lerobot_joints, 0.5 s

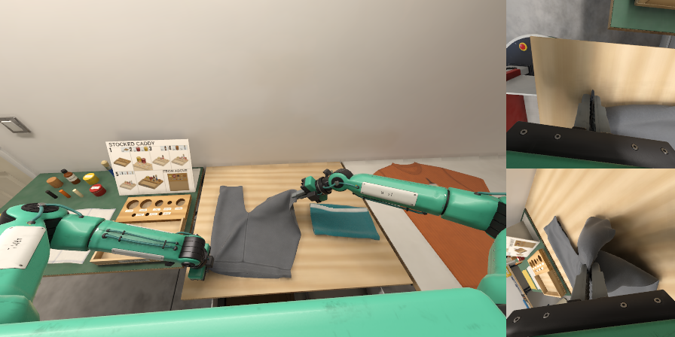R joints 62 61 -90 105 -87 35 55, 558 -220 319, 23 59 -77, -28 -72 -64, 5. L joints 63 42 -119 120 44 -64 -1, 334 171 177, 1 -1 -100, 99 -10 1, 4. Torso joints 796. Base. Camera 136 -6 939, 70 -4 -71, -6 -100 0
{"right_j1.pos": 62.3, "right_j2.pos": 60.7, "right_j3.pos": -89.5, "right_j4.pos": 105.2, "right_j5.pos": -87.3, "right_j6.pos": 35.4, "right_j7.pos": 55.0, "right_grip.pos": 5, "left_j1.pos": 63.1, "left_j2.pos": 41.6, "left_j3.pos": -118.6, "left_j4.pos": 120.3, "left_j5.pos": 44.2, "left_j6.pos": -64.4, "left_j7.pos": -0.8, "left_grip.pos": 4, "t1.pos": 796.2, "forward.pos": 0.0, "left.pos": 0.0, "turn_left.pos": 0.0}

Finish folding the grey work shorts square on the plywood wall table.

{"right_j1.pos": 66.0, "right_j2.pos": 53.9, "right_j3.pos": -89.6, "right_j4.pos": 95.1, "right_j5.pos": -82.1, "right_j6.pos": 51.0, "right_j7.pos": 35.7, "right_grip.pos": 5, "left_j1.pos": 63.0, "left_j2.pos": 41.6, "left_j3.pos": -118.6, "left_j4.pos": 120.3, "left_j5.pos": 44.2, "left_j6.pos": -64.4, "left_j7.pos": -0.8, "left_grip.pos": 4, "t1.pos": 796.3, "forward.pos": 0.0, "left.pos": 0.1, "turn_left.pos": 0.0}
